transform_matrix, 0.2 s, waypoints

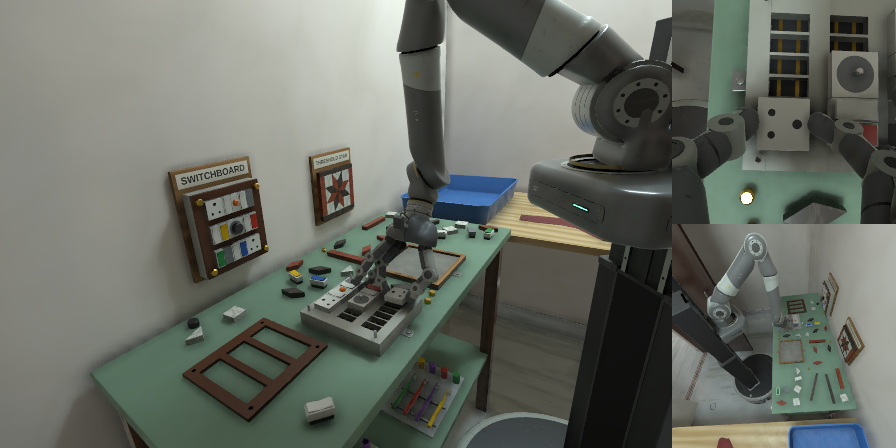R 419 -84 884, 33 41 -85, 78 -63 0, 39, tips 0 -33 176, 30 96 176, 0 30 177, -30 98 175. Base. Camera 532 602 1291, 2 -94 -33, -100 0 -8
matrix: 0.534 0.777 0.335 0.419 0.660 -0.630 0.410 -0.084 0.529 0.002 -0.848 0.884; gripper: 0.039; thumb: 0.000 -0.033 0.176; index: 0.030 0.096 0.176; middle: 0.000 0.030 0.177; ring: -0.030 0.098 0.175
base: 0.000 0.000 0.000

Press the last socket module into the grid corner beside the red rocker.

matrix: 0.542 0.776 0.324 0.420 0.651 -0.631 0.423 -0.084 0.532 -0.018 -0.846 0.883; gripper: 0.025; thumb: 0.000 -0.020 0.172; middle: 0.000 0.011 0.172; ring: -0.030 0.096 0.176
